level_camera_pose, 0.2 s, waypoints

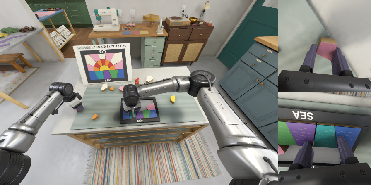R -41 525 278, 0 100 0, -94 0 -34, 55. L -396 531 313, 0 100 0, -77 0 64, 36. Base. Head -29 51. Camera 1317, 0 77 63, 100 0 0
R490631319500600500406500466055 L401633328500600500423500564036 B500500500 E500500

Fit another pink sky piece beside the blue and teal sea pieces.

L401630328500600500423500564030
